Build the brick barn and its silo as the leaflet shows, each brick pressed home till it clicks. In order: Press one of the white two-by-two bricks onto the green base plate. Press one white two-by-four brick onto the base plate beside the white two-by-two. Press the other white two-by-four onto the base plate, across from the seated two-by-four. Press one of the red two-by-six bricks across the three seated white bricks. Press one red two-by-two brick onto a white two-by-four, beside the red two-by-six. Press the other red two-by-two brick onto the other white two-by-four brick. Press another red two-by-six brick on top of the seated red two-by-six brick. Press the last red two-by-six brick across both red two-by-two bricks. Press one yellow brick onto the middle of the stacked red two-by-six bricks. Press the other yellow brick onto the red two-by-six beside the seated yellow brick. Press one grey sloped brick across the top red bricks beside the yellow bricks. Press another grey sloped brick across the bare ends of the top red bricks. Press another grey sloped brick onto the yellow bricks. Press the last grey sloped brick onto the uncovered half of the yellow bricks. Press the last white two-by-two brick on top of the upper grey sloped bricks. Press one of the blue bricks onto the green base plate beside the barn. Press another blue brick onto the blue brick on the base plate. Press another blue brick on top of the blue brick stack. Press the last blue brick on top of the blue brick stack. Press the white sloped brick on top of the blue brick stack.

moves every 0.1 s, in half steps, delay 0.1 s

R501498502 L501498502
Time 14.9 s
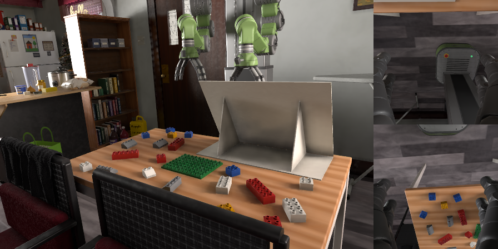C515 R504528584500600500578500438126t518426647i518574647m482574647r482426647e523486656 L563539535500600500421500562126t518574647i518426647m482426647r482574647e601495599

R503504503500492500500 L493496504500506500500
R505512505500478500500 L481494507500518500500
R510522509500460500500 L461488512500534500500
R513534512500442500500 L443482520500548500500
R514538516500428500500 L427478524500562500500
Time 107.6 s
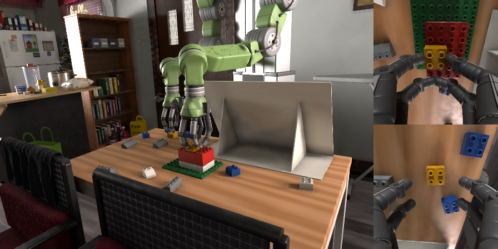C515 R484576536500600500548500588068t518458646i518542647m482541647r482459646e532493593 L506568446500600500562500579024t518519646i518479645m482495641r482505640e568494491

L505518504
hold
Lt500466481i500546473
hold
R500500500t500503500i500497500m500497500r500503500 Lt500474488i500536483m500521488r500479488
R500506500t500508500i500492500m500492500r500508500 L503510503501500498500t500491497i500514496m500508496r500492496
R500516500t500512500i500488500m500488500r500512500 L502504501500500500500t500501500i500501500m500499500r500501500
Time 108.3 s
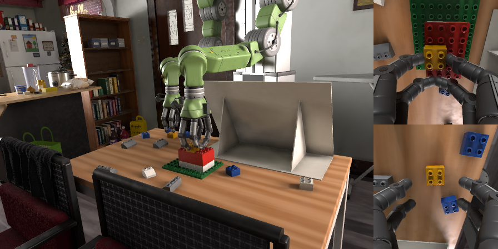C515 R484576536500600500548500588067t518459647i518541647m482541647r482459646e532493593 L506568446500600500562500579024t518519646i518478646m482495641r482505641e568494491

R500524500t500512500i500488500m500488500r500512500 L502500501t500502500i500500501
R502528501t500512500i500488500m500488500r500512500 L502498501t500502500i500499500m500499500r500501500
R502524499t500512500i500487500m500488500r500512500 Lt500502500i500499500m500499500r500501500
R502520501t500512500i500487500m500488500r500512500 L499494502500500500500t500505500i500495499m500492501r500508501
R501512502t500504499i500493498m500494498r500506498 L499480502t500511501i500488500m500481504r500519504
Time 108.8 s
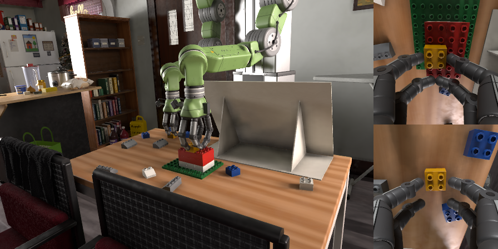C515 R484582536500600500548500588030t518477647i518524647m482524647r482476647e531494592 L506568446500600500562500579031t518522646i518476646m482493642r482508641e568494491

R501508502t500514494i500476490m500480491r500520491 L502468501t500515500i500484500m500474504r500526504
Rt500526487i500460478m500467481r500533481 L502476501t500517500i500482500m500473503r500527503
Rt500531483i500455473m500465478r500535478 Lt500517500i500482501m500476502r500524502
Rm500475484r500525484 Lt500517500i500482500m500478501r500522501
Rt500532483i500454472m500473483r500527483 Lt500514500i500486500m500482500r500518500
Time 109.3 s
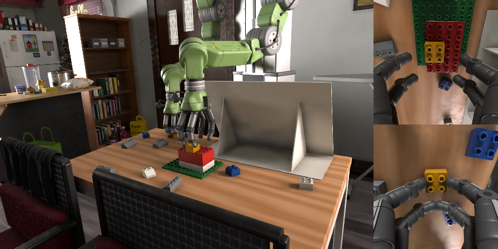C515 R484583536499600500548500588024t518481645i518521646m482505640r482495640e531495591 L507563446500600500562500579079t518547647i518451647m482457647r482543647e569493491

Ri500453472 Li500493500
Li500498500
hold
hold
R502484501 L499482498500502500500
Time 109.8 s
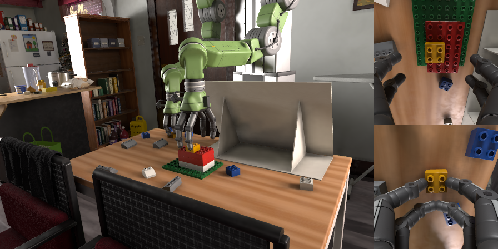C515 R484583536499600500548500588024t518481645i518522646m482505641r482495641e531495591 L507563446500600500562500579100t518558647i518442647m482443647r482557646e569493491

R504462493501494498500 L500466492500508500500
R509444461500474500500 L502466478500524500500
R520442427500454500500 L504476462500538500500
R524452399500440500500 L510490447500548500500
R528462383501432498500 L519500437500552500500
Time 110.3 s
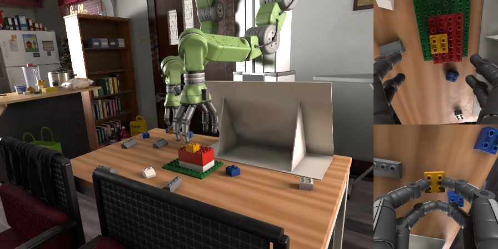C515 R487572525499600500526500597015t518484645i518516646m482505641r482495641e525494588 L507556440499600500577501564100t518558647i518442647m482443647r482558646e566492489

R527466372501432498500 L535504431501546498500
R527464371499436498500 L552502429500542500500
R531464372499438498500 L567502437498540499500
R536464375498440499500 L571500445498540499500
R547468380498440499500 L568504456498538499500
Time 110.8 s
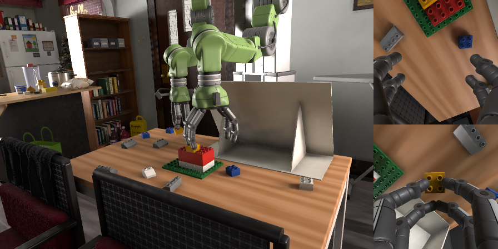C515 R495563491500600501465499594015t518484645i518516646m482505641r482495641e515492562 L520557422500600501596500527100t518558647i518442647m482443647r482558646e564494485

R557474383498440499500 L559506466498536499500
R562486393498442499500 L545508479499528498500
R560500409498448499500 L528508487499518498500
R543518441498466499500 L514504495
R522530473499484498500 L504500499500502500500
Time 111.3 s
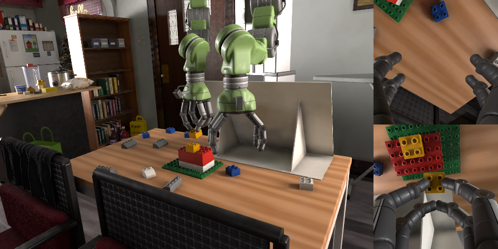C515 R509559464499600501426499567015t518484645i518516646m482505641r482495641e515487540 L532559415500600500600500502100t518558647i518442647m482443647r482558646e565495484

R507524496
R499510502498500499500
R499502504
R499500504498500499500
R501498502 L501498502
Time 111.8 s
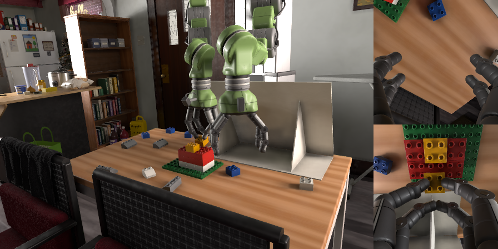C515 R512564460500600501421500561015t518484645i518516646m482505641r482495641e516486536 L532559414500600500600500502100t518558647i518442647m482443647r482558646e565495484

R501496502
R501482502500498500500
R499470502500496500500
R494482498
R489504495500502500500
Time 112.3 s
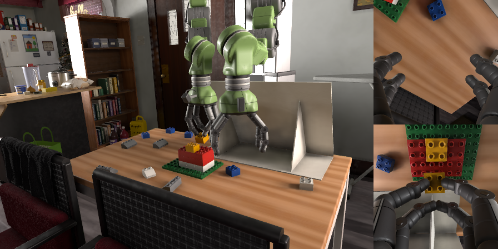C515 R512560460500600500420500560015t518484645i518516646m482505641r482495641e516485536 L532559414500600501600500502100t518558647i518442647m482443647r482558646e565495484

R491508495500504500500
R496502499
hold
hold
hold
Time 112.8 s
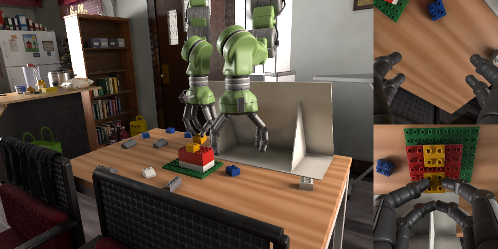C515 R510561459500600500421500561015t518484645i518516646m482505641r482495641e515485535 L532560414500600501600500502100t518558647i518442647m482443647r482558646e565495484

hold
R501498502
R501498504
hold
hold
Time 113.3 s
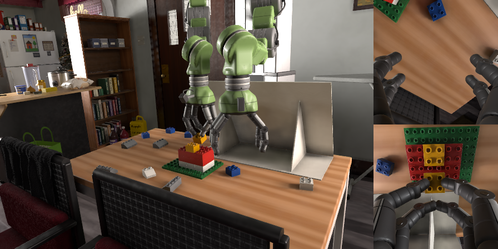C515 R511561459500600500421500561015t518484645i518516646m482505641r482495641e515485535 L532559414500600501600500502100t518558647i518442647m482443647r482558646e565495484

hold
R503510503480500521500
R507518506461500537500
R506512508470500527500
R503502505487500509500
hold
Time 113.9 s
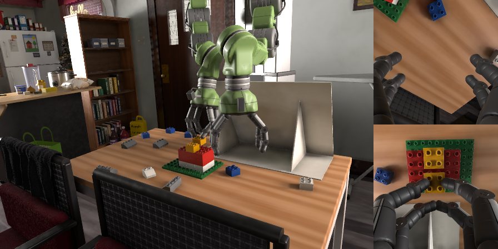C515 R511563459483597481421498561015t518484645i518516646m482505641r482495641e519491547 L533559415500600500600500502100t518558647i518442647m482443647r482558646e565495484

hold
hold
hold
R499500502
R498500499
